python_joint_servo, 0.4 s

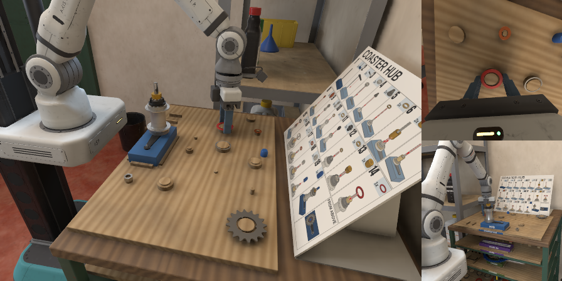R joints 1 27 107 0 47 161, 569 -9 892, 0 0 -100, 31 -95 0, 48. Torso joints 431. Camera 618 -668 1241, -11 84 -52, 99 16 4
arm.servo_j([0.018, 0.466, 1.860, -0.001, 0.818, 2.813])
arm.gripper.move(0.048)
torso.move(0.431)

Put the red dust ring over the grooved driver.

arm.servo_j([0.049, 0.349, 1.896, 0.000, 0.898, 2.781])
arm.gripper.move(0.045)
